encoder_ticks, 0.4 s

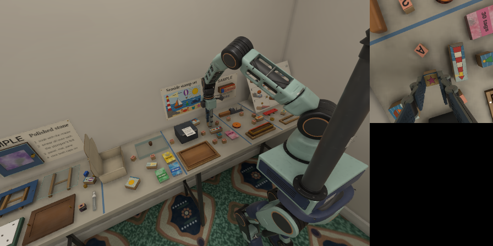R joints -27 53 -28 86 30 48 84, 587 89 851, 0 0 -100, -100 9 0, 27. Torso joints 379. Base. Camera -219 574 1519, 76 -29 -58, -42 -90 -11
1735,2656,1732,3031,2393,2591,3000,27,379,0,0,2048

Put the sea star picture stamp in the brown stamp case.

1696,2537,1755,3138,2322,2580,2861,21,379,0,0,2048
